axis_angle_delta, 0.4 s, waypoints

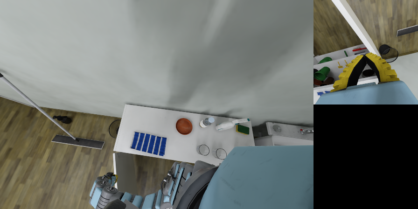R 430 273 884, 0 -1 -100, 94 34 0, 0. Base. Head -62 69. Camera 246 -49 1843, 17 -32 -93, -88 -47 0

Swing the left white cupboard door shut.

position: -1.1 14.7 -1.0; rotation: 0.99 0.04 -0.13 0.6
base: 0.0 0.0 0.0
